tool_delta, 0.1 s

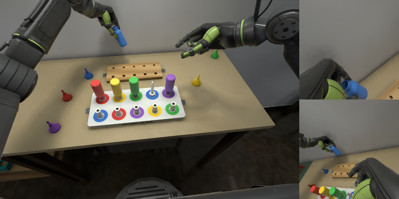R 95 246 369, -85 50 -17, -8 20 98, 37, tips 15 11 125, 15 83 126, 6 44 74, -10 40 66, -21 39 59. L -139 315 597, 36 93 0, -13 5 -99, 18, tips 15 -23 124, 15 -67 126, 7 -43 65, -10 -41 58, -21 -40 53. Base. Camera 486, 0 80 60, 100 0 0

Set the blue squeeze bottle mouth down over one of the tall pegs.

R512499522502517504499t500500500i500500500m500500500r500500500l500500500 L514526491500517493485t501488497i502513496m500500499r500499498l500500500 B500500500
